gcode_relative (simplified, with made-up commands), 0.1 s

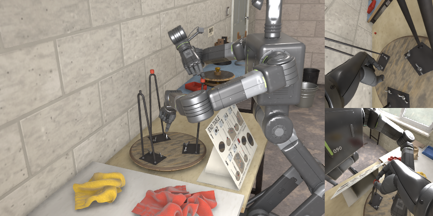R 273 -68 399, -41 -8 -91, -13 99 -2, 0, tips 15 35 123, 17 54 124, 7 45 63, -10 42 57, -22 42 51. L 441 -80 142, 27 -1 -96, 3 100 -1, 7, tips 15 -31 124, 15 -62 125, 6 -43 75, -10 -40 66, -21 -39 59. Base. Camera 381 1360 818, 5 -93 -37, -100 -4 -4

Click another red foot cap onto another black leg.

T2 G91 G1 X0.0 Y0.0 Z0.0 A0.0 B0.0 C0.0 S7.4
